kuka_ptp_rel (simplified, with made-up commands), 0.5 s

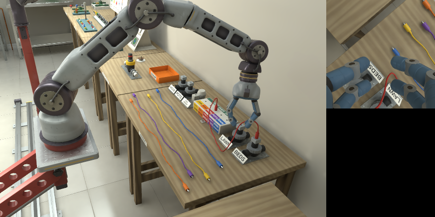R joints 21 42 75 -16 69 -156, 845 -288 1048, -16 -21 -97, -78 62 0, 28, tips 18 -22 146, 18 22 147, -18 22 146, -18 -22 146. Torso joints 455. Base. Camera 240 -952 1602, 35 78 -51, 92 -40 2

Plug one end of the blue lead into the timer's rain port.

PTP_REL {A1 -8.51, A2 -0.21, A3 13.92, A4 -29.22, A5 -4.08, A6 9.11}
GRIP(27.6)
